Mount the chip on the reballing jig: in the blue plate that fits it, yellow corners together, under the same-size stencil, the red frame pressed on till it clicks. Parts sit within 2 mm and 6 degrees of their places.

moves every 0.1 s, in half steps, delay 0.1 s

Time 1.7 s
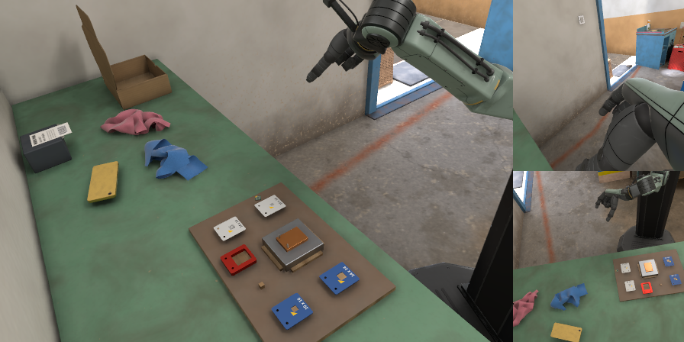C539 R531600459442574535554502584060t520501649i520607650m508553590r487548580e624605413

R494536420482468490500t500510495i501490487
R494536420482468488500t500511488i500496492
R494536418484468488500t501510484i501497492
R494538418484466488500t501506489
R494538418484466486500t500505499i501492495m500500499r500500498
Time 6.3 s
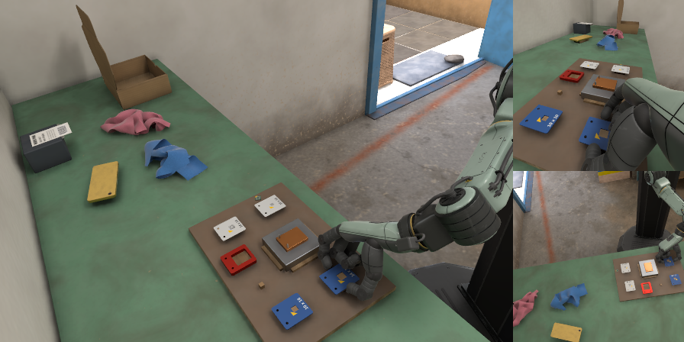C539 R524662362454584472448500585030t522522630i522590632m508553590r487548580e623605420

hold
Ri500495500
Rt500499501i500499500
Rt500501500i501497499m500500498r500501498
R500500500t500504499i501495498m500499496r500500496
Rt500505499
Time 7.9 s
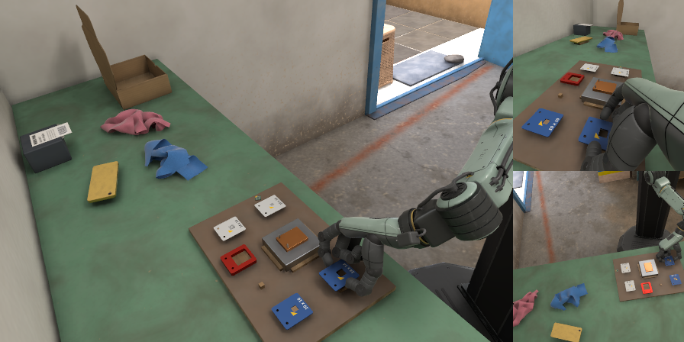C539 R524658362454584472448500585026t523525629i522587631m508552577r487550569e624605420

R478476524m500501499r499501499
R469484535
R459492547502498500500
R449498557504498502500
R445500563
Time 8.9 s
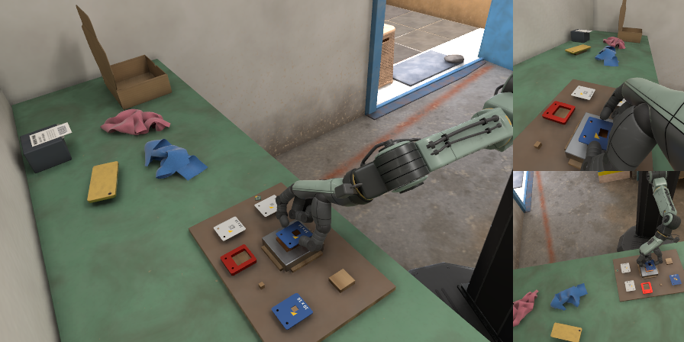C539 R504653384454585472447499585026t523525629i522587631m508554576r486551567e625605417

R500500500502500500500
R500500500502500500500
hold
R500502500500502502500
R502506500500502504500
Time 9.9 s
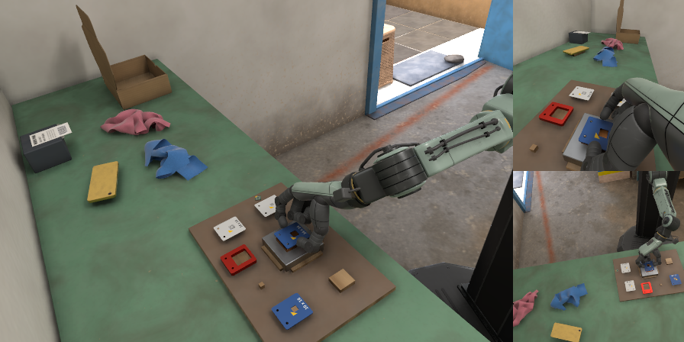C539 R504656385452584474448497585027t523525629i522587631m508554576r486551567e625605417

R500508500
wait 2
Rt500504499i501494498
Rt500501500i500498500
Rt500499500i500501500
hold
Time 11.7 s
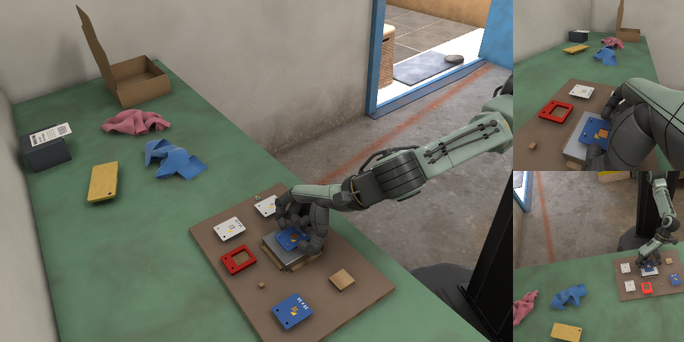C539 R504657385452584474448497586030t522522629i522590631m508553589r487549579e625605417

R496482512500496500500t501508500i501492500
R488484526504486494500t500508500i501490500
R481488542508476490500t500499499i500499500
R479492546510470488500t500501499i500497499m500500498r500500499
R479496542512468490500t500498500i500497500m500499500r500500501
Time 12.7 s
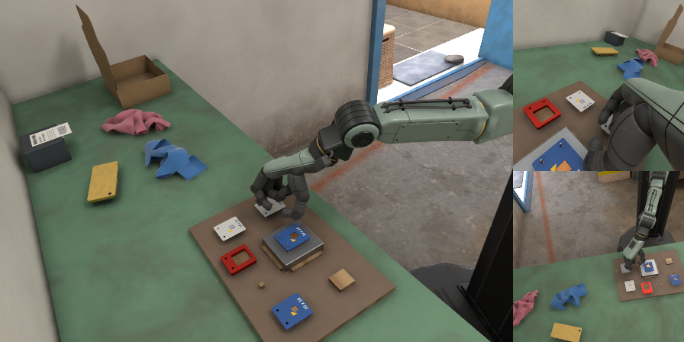C539 R496654402478593472417497555013t522532629i524577631m508553590r487549580e622605414

R481500540518462494500t500499500i500499500
R479498542518462496500t500501499i500497499m500500498r500500498
R479500544520460496500t500501500i499500500m500499500r500499500
R479504546522458496500t500502499i500499499r500499500
R479510548524456498500t500501500i500501500m500500501r500500501
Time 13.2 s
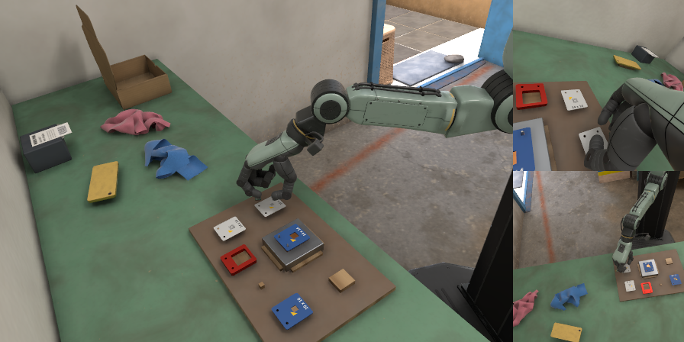C539 R491654414492598483402496521009t522535629i524575630m508552589r487549579e612605414

R481522546522458502500
R483530540518464502500
R489528530512478502500
R492520520
R496512510
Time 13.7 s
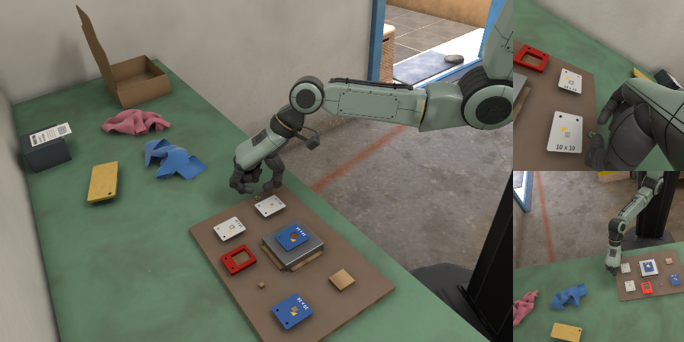C539 R486660427495600499401495485009t522536629i524576630m508552590r487548580e602604417

hold
hold
hold
R500508496
R500516494
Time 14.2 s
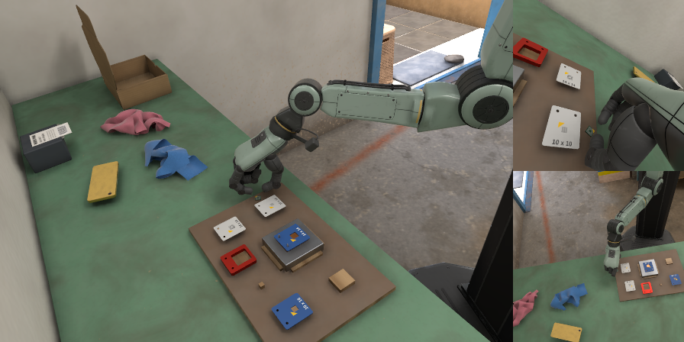C539 R486661428495600499401495485009t522536629i524576630m508552590r487548580e601603417

R498518496500502500500
R498514498
R500508500500502500500
R500502500
hold
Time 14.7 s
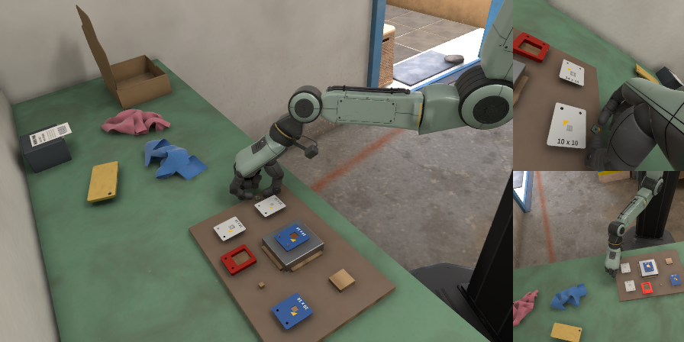C539 R486665427495600499401495487009t522536628i524576630m508552590r487548580e601603417

Rt500501500i500499500
Rt500504500i500496500
hold
Ri501496500
Ri501496500
Rt500502500i500496500
Rt500503500i500496500
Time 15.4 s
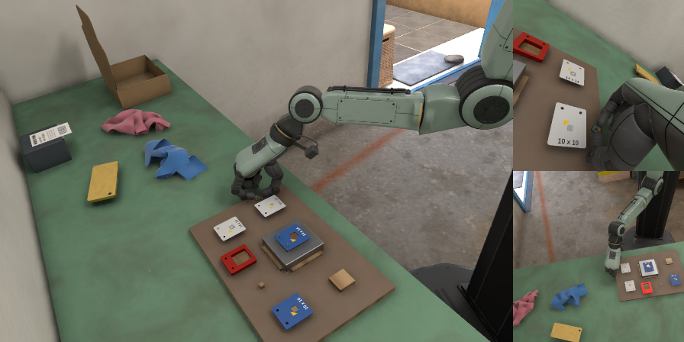C539 R486665427495600499401495487003t522540628i525571630m508552590r487548580e601603417

Rt500503500i500496500
Rt500504500i501496500
Rt500500499i500499500
Rt500503498i500498498m500500497r500500497
Ri500497498m500499496r500500496
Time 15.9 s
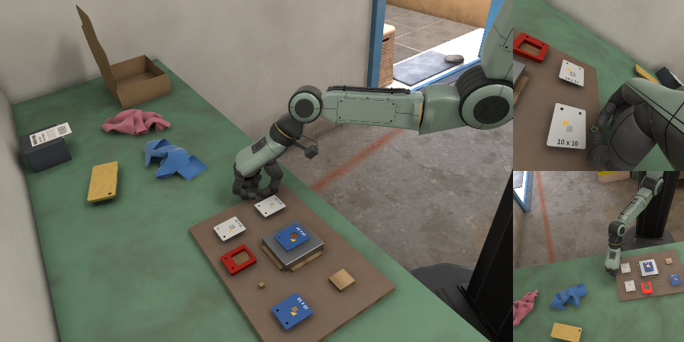C539 R486665427495600499401495487000t522541629i525568631m508552590r487548580e601603417

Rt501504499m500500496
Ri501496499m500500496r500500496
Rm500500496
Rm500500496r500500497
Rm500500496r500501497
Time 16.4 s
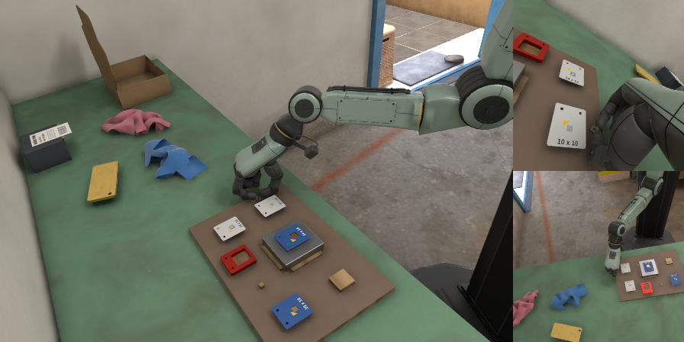C539 R486665427495600499401495487000t522541629i525568631m508552583r487549574e601603417

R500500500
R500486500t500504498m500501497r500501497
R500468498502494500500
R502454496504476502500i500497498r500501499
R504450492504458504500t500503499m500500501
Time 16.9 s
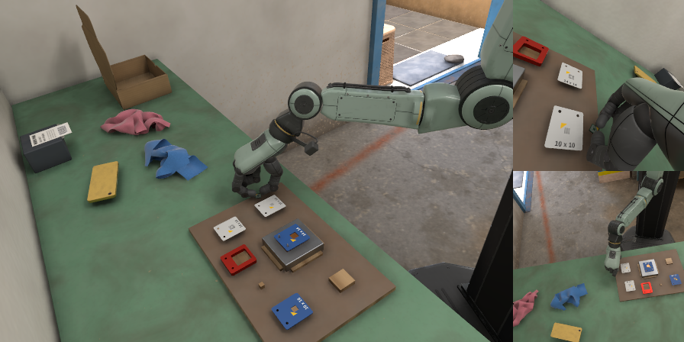C539 R486661427495600500401495485000t522541629i525568631m508553578r487550570e601603417

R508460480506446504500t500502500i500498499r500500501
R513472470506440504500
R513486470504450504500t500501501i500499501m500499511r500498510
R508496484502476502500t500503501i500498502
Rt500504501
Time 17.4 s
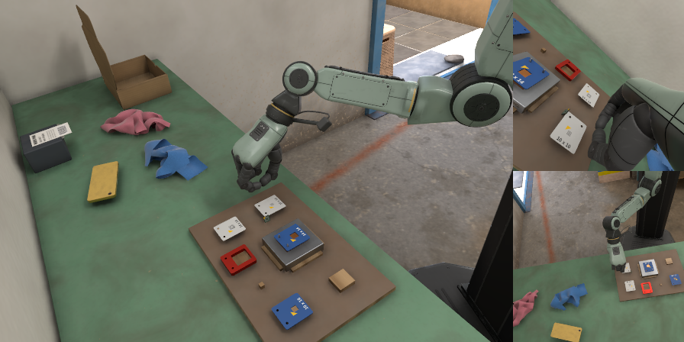C539 R488652421490599502419493442000t522545628i525564629m508552582r487549573e598603419

Rt500504500
R500500500500500500500t500501499i500498499
R502500490504502504500t500498499i500500499
R506500476508504508500t500494500i499506499
R509504468516508514500t500491501i499511500
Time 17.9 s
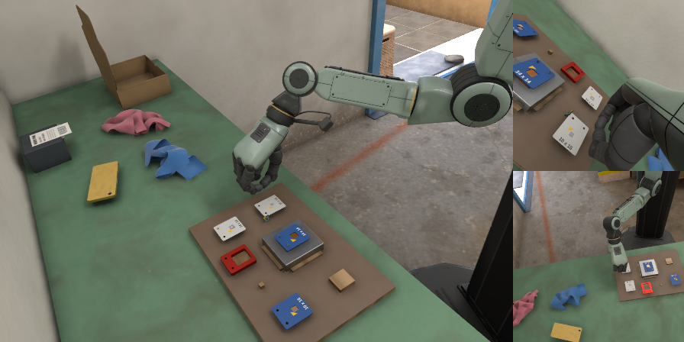C539 R488652420489599504420493440000t522547629i525563631m508552589r487548580e599603418

R509506466522512520500t500492500i499511500
R509508466526514522500
R507512466528514521500
R505516470526512520500
R506518474524512518500
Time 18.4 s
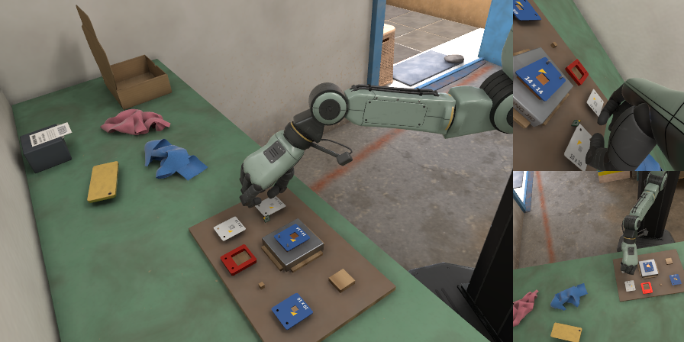C539 R490654412475593526415492448007t522537628i524575631m508552590r487548580e614605413

R506520478522510516500
R504520478518506512500
R504518482512504508500
R502510492
hold
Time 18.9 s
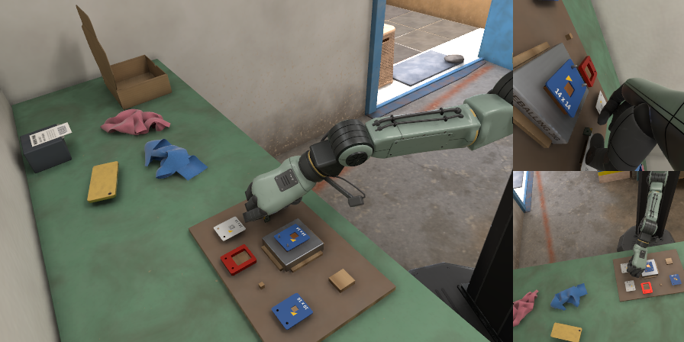C539 R491658407467583545412490453007t522537628i524576631m508552590r487548580e619605413

hold
R502508498508500506500
R504514496516500510500
R502516496518500512500
R500514498518500512500
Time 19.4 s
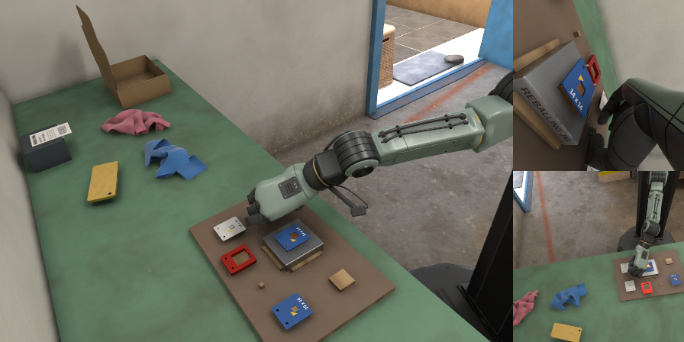C539 R491660406464578551412490453007t522537629i524576631m508552590r487548580e620605414

R498514502
R496512506504498502500
hold
hold
hold
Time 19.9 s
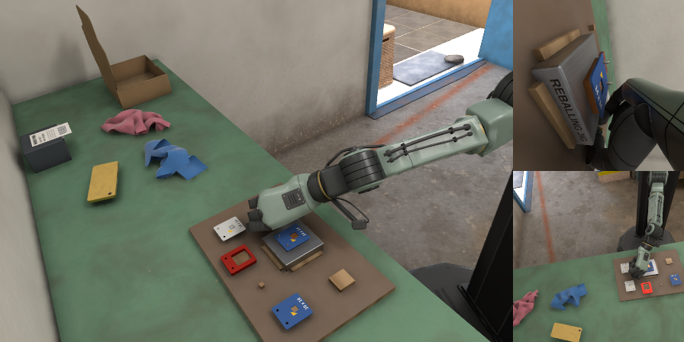C539 R490663407459571557413489451007t522538628i524576631m508552590r487548580e620605414

Rt500503501i500496500
Rt500505501i500495500
Ri500495500
Ri501495500
Rt501502500i501495500
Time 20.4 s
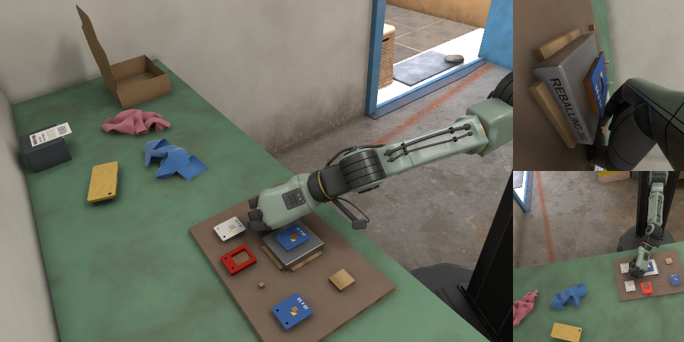C539 R490663407459571557413489451000t522542629i524571631m508552590r487548580e620605414

Rt501503500i501495500
Rt501500499i500499499m500500499r500500499
Rt501501498i500498498m500500496r500500496
hold
Rt500503499i500497499m500500496r500500496
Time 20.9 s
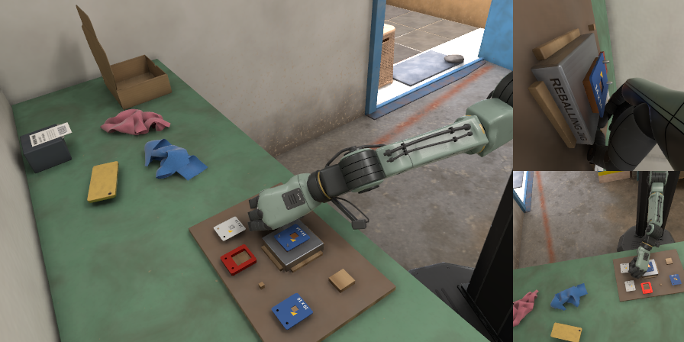C539 R490663407459571557413489451000t522542628i524568631m508552587r487549577e620605414

Rm500500497r500501497
Rm500500497
Rt501503499
R500500498498500500500
R502500496
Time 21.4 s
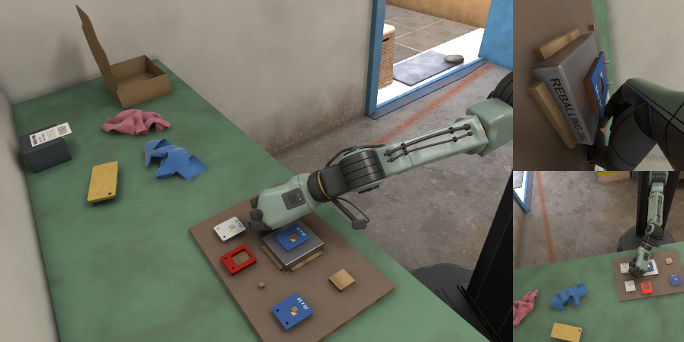C539 R490663407459571557413489451000t522542629i524568631m508552583r487550574e620605414

R504500494492500494500
R506498492480500488500
R506498492474502484500
R506498492472500483500
R504498494470500481500
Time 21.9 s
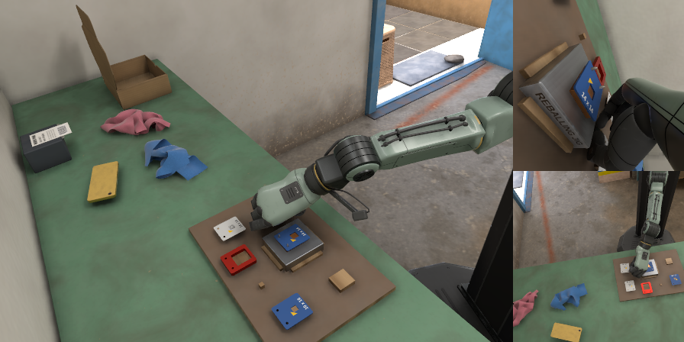C539 R492663405467583545412490453000t522542629i524568631m508552582r487550574e620605414

R500498496472500483500
R500498496480500486500
R500498498490500494500
R500498500
hold
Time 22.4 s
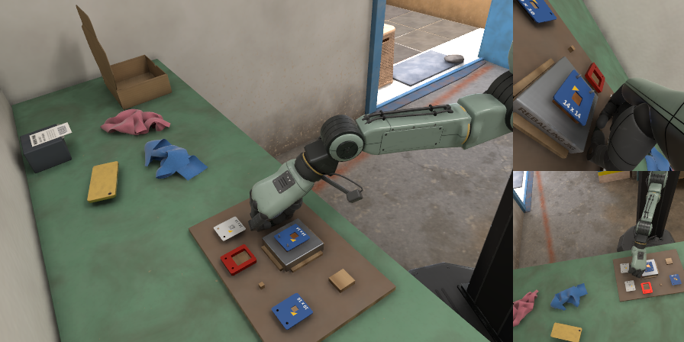C539 R493663403476593528411491455000t522542629i524568631m508552582r487550574e617605413

Ri501496498
R498502500494500494500
R498504502482500486500
R498504504476502482500
R498504504474502482500
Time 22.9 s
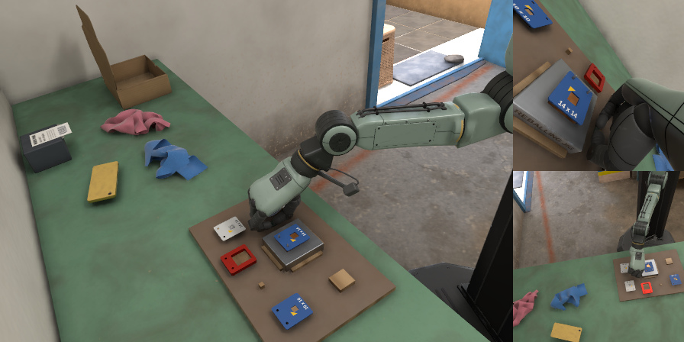C539 R493664403483596520411493456000t522542629i525568631m508552582r487550574e614605413

R498502502480500486500t500501500i500498499
Rt500501500i500500501
Rt500499500i500501500
hold
Rt500498500i500502500
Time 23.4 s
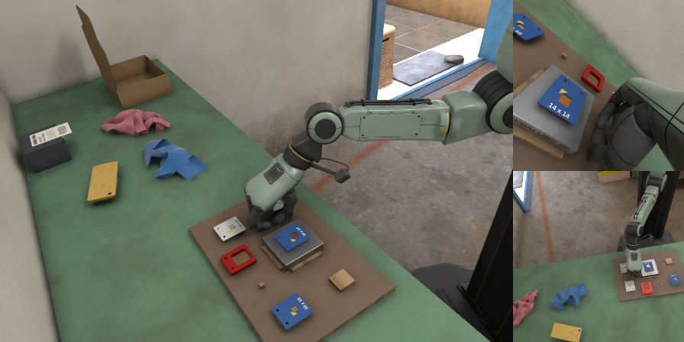C539 R493664403490599509410495457000t522541629i525568631m508552582r487550574e610605413

Rt500498500i500502500
Rt500494500i499507500
Rt500493501i498510500m500500503r500499503
Rt500494500i499507500m500500505r500499504
Rt500499500i500502500m500500505r500499505
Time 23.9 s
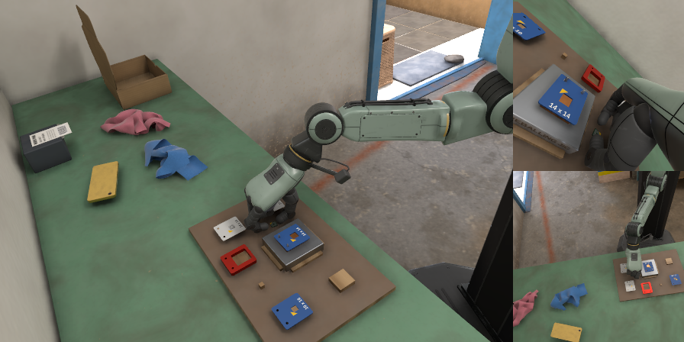C539 R493664403490599509410495457010t522535629i523577631m508552584r487549575e610605413

R500498502498500498500i500498500m500500504
R498496504492500496500t500502500
R494494508488500496500t500502500
R492496514486500494500t500502500
R494498514488500494500
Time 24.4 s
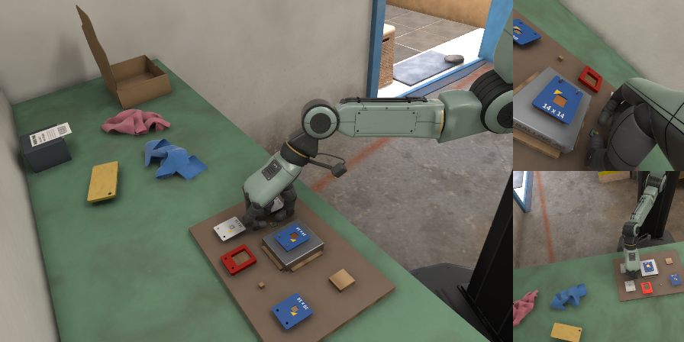C539 R492664404493600502410494457009t522536629i523576631m508552589r487548579e608604414

R498500508494500496500
R500500502
hold
hold
R504500500500514500500
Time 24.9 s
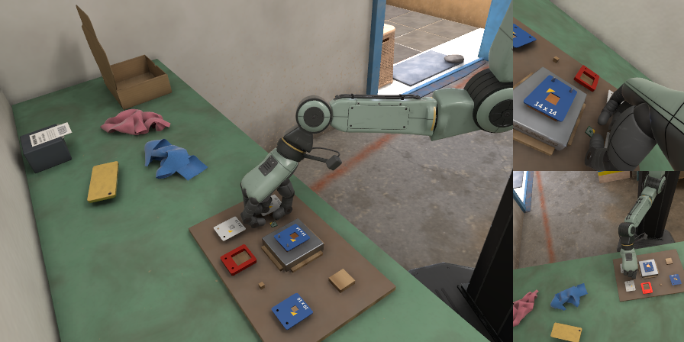C539 R492663405495600498410495457008t522536629i523576631m508552589r487548579e605604415

R508500500500526500500
R508502498500528500500
R508502498500526500500
R506506498500514500500
R500510500
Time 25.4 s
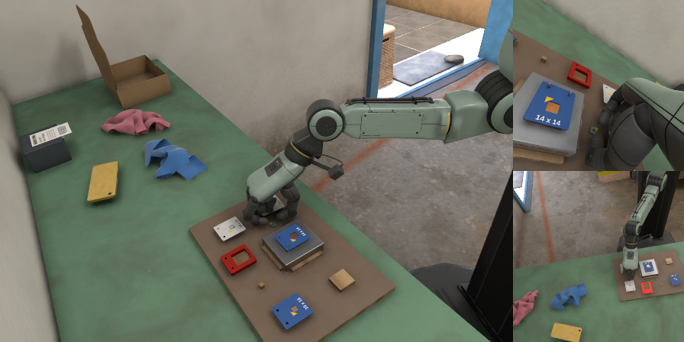C539 R494664405495600499403495478008t522536629i523576631m508552589r487548579e610605414

hold
Rt500501500
Ri501498500
Rt500504500i501495500
Ri501495500
Ri500495500
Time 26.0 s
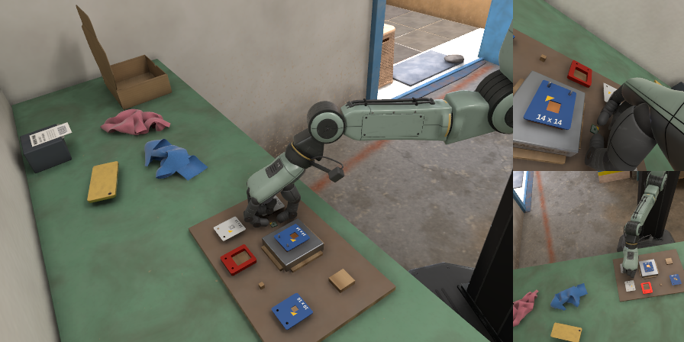C539 R494665405495600499403495478006t522537629i524573631m508552589r487548579e611605414

Rt500502500i500495500
Rt500503500i501495500
Rt500503500i501495500
Rt500501500i500498500
R502504500t500502498i500498498
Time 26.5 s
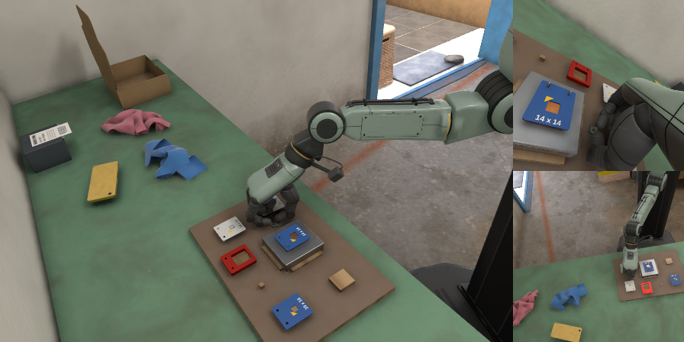C539 R494665405495600499403495478000t523541629i525567631m508552589r487548579e611605414

Rt500504497i500496497m500500496r500500497
Rr500500496
Ri501495498m500500496
Rm500500496r500500497
Rt500504499m500500496r500500497
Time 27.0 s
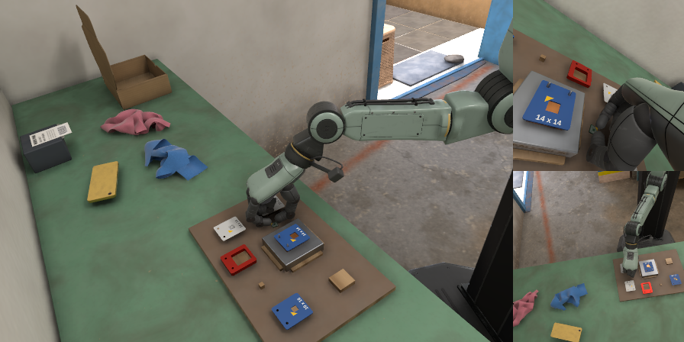C539 R494665405495600499403495478000t522541628i525567631m508552585r487548576e611605414

hold
R502500500m500500496r500501497
R502488500
R502474500502494502500
R500464500504476504500t500504498i500497498m500501500r500502499
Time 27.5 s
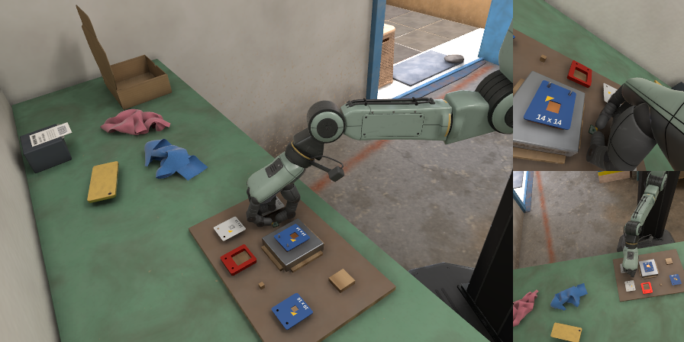C539 R494664405495600499403495478000t522540629i525567631m508552579r487549571e611605414

R500466498504456504500t500503499i500497499m500501501r500501500
R500468496504446506500m500500502r500500501
R502472494504442508500m500500502r500499502
R506478488504440508500t501504498i501497498
R510482484504442508500t501505498i501496498
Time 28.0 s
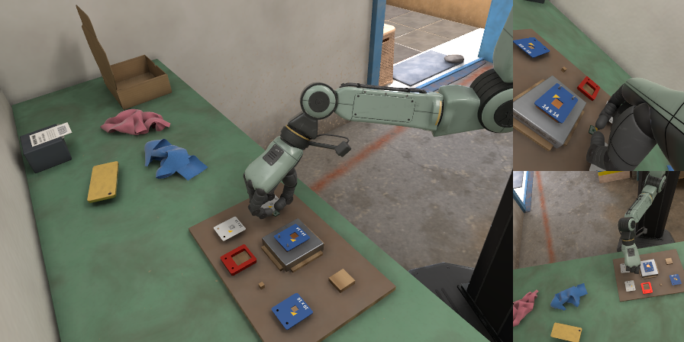C539 R494655404489599500420492441000t522540629i525567631m508553580r487550572e607604415

R512486480502442510500i501495498m500500499r500501499
R512490478500440510500m500500498r500501498
R512496476498440508500i501495497
R512498478498440508500r500500498
R512500478498440508500m500501499
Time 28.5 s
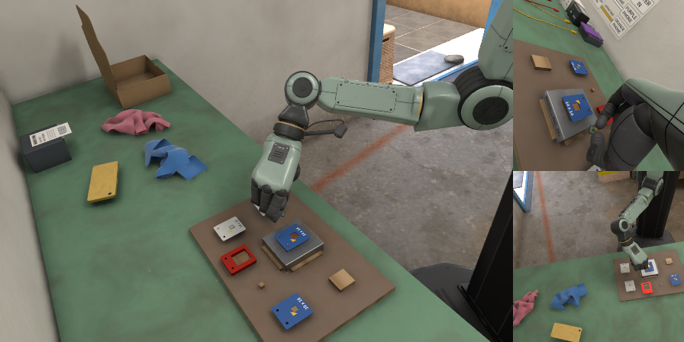C539 R497652398481598494465488407000t523541629i525567632m508553579r487550571e599603417

R512500476496440508500
R512500476494440508500
R512500478494442506500
R512502476494442506500
R511504472494446506500
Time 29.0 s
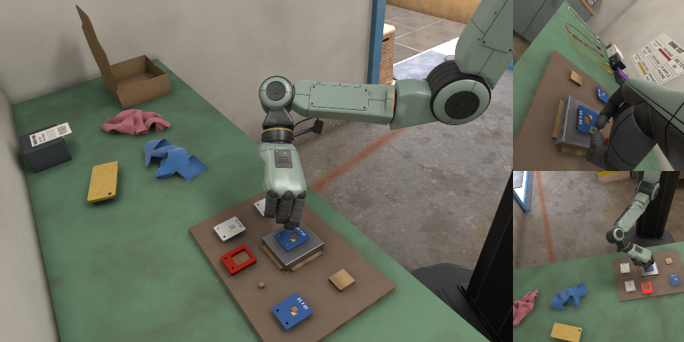C539 R501652391479596480522484404001t523540629i525567631m508554578r487550569e586600418

R511510472494464502500
R510514476
R506508486500498500500t500505498
Rt500504498i500497498m500499501r500500501
Rm500499502r500500502
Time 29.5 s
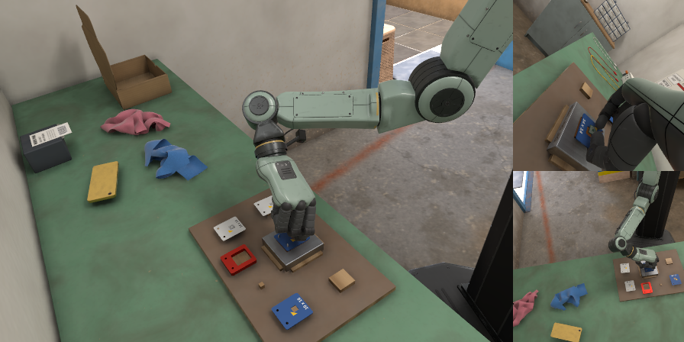C539 R503654384483594471547482414001t523540629i525567631m508554578r487550569e579597417

Rm500499503r500500503
hold
R500504500
R500506498
R500506498
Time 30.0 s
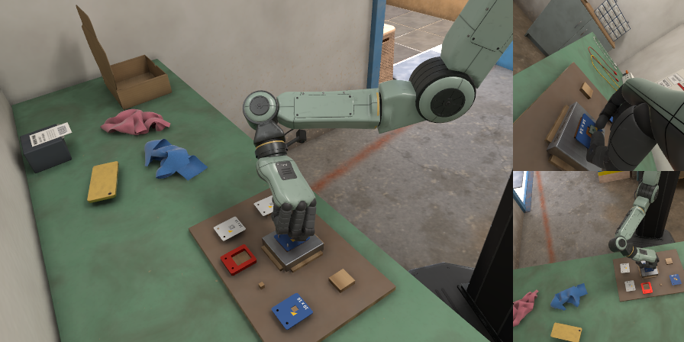C539 R503654384483594471547482414000t522541629i524567631m508553581r487550572e579597417

R498504500
R500502504
R500502506
hold
hold
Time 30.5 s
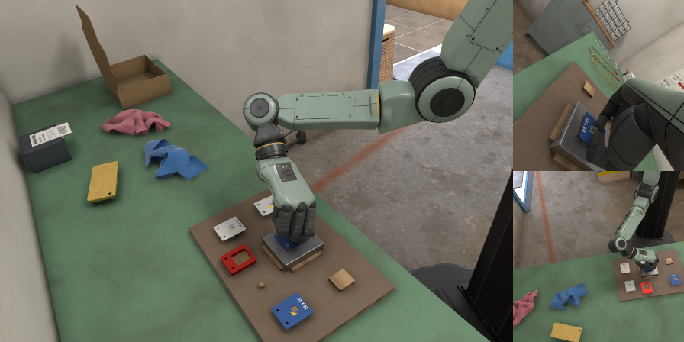C539 R503656385483594471547482414000t522541629i524567631m508553581r487550572e579597417

R502500502
hold
hold
Rt501502499m500500501
R502498500t500501500i500499500m500500501
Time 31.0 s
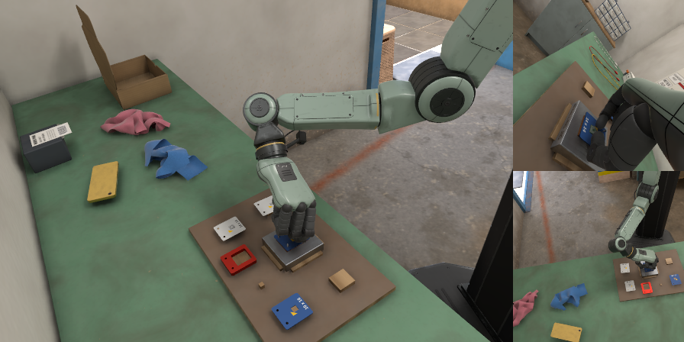C539 R503656385483594471547482414000t522541629i524567631m508553581r487550572e579597417

Rt500499500i500501500m500500499
Rm500500499
Rt500498500i500502500
Rt500496500i499506500m500500503r500499503
Rt500496500i499507499m500500506r500498505
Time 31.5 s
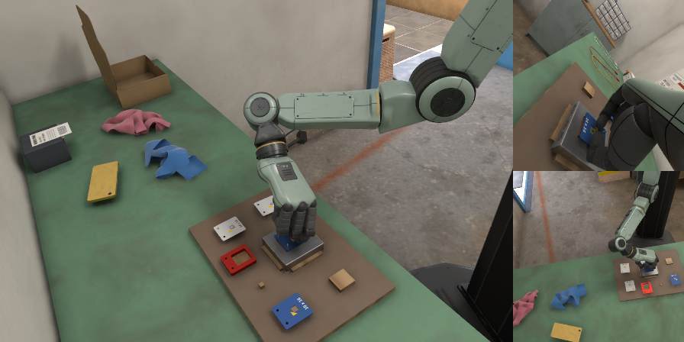C539 R504655385483594471547482414001t522540629i524568632m508553581r487550572e579597417

Rt500498500i499505499m500500507r500499505
Rt500501500r500499504
hold
Rm499500501
Ri500499500r500500501
Rm500500501
hold
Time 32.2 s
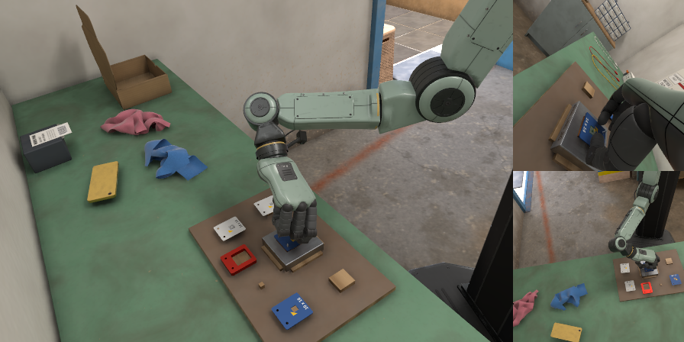C539 R504655385483594471547482414006t522538629i524575631m508552589r487548580e579597417

hold
R492494504500504498500t500496500i499504500
R482488508502510496500t500492501i499507500
R476490510506532492500t500490501i499510499
R474494508508552486500t500489501i499510500
R478496508508562484500t500491501i499509501
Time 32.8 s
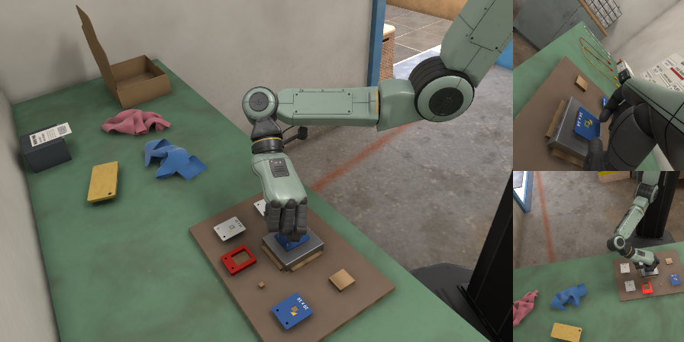C539 R500654387484596477530483406019t522529630i523583630m508552589r487548580e579597418

R478498508506564482500i499506502
R480500508504564482500
R478500508502564482500
R478500508498564482500
R478502508496564482500
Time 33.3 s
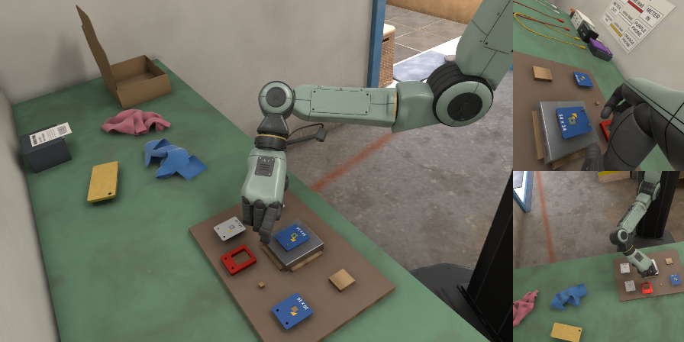C539 R493653390492599488468486406030t522522631i522591632m508552589r487548580e587600417

R478500510494564484500
R480500510492562484500
R480500512490562484500
R480502512488564486500
R480502512486564488500
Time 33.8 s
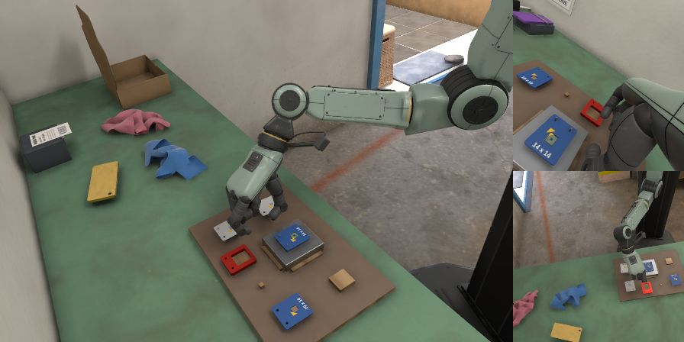C539 R488653393501598482418490443030t522522631i522591632m508552589r487548580e594602416

R482502512486564490500
R484502512486562492500
R484500510484558494500
R486502510484556498500
R486502510484554500500
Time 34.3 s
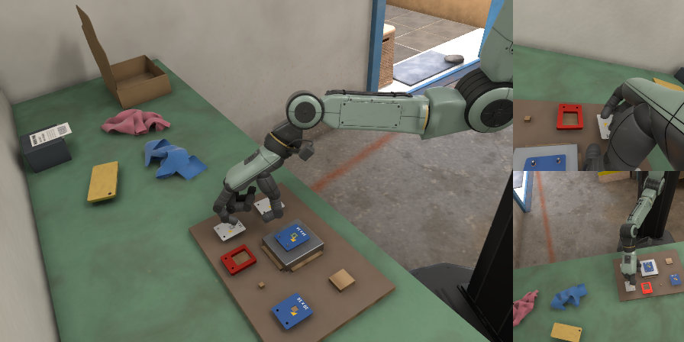C539 R482653395495594467400494499030t522522631i521591632m508552589r487548580e601603414

R488502508484552500500
R488502508486550500500
R490504506488548502500
R490506506488544504500
R492506506488542506500
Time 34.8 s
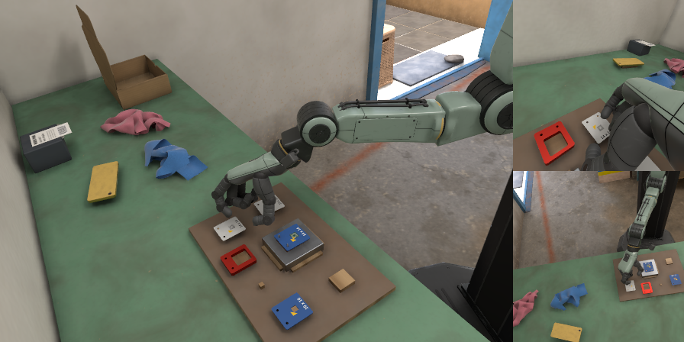C539 R478653397476589461412497547030t522522631i522591632m508552589r487548580e606604413

R492506506488542506500
R490508504490542506500
R490510504490542506500
R490512504490542506500
R486514506492532506500
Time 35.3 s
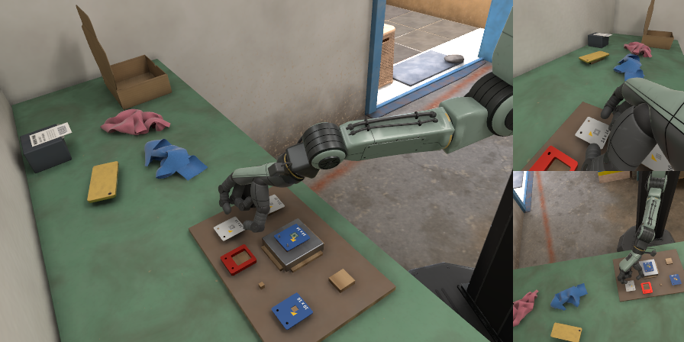C539 R475655399456583465437499578030t522522631i521591632m508552589r487548580e607604412

R482518508496518504500
R486516506498508502500
R494508502
hold
hold
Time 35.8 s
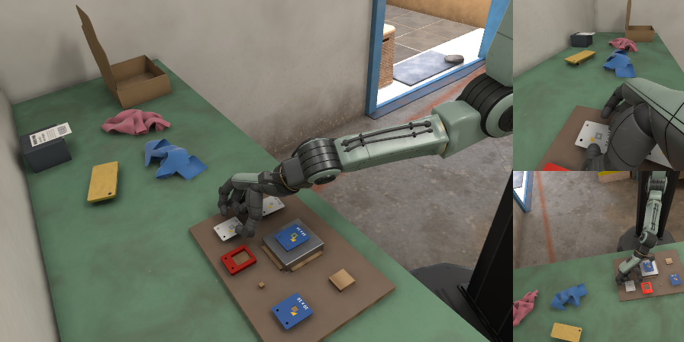C539 R471659401449580469448500585030t522522631i522591632m508552589r487548580e603604410

R500500500
R494506498
R490512496
R490514494
R492514494
